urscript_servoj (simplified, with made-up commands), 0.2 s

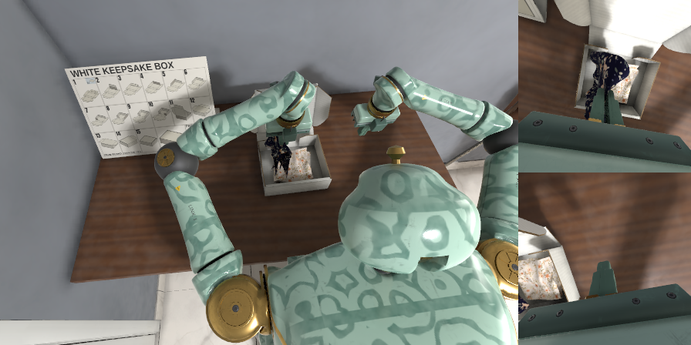R joints 116 39 -82 103 -132 120 23, 579 -173 123, 17 -1 -99, -1 -100 0, 0. L joints 119 25 -75 102 -137 133 28, 543 83 172, 18 0 -98, -1 -100 0, 4. Torso joints 138. Base. Camera 108 194 764, 50 -4 -87, -13 -99 -2
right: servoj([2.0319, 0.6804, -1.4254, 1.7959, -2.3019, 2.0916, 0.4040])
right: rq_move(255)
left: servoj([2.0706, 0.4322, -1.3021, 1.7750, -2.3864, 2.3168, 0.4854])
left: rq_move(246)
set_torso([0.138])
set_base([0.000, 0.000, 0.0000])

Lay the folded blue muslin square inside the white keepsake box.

right: rq_move(254)
left: servoj([2.0471, 0.4575, -1.3032, 1.8033, -2.3922, 2.3021, 0.4936])
left: rq_move(254)
